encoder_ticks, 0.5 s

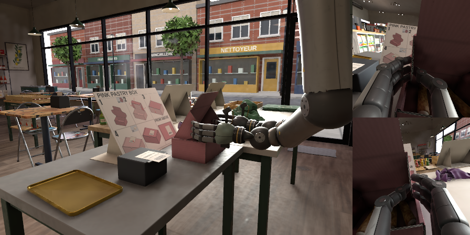R joints -13 8 -45 86 39 20 102, 491 -34 924, 99 16 5, 16 -99 -5, 0, tips 0 -10 145, 23 8 147, 0 8 147, -23 9 147. L joints -13 7 -51 83 73 15 111, 452 150 927, 95 30 5, 30 -95 5, 0, tips 0 8 145, 23 -7 146, 0 -6 147, -23 -6 147. Torso joints 887. Base. Camera -103 805 1115, 70 -70 -17, -71 -71 -1
1897,2143,1538,3025,2488,2277,3210,0,0,-10,145,23,8,147,0,8,147,-23,9,147,1900,2127,1466,2990,2878,2221,3305,0,0,8,145,23,-7,146,0,-6,147,-23,-6,147,887,0,0,2048

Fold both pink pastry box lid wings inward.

1833,2208,1506,3129,2508,2263,3186,16,0,-19,145,23,17,146,0,19,146,-23,19,146,1901,2127,1465,2990,2877,2220,3306,0,0,-13,133,23,3,142,0,7,140,-23,7,140,887,0,0,2048
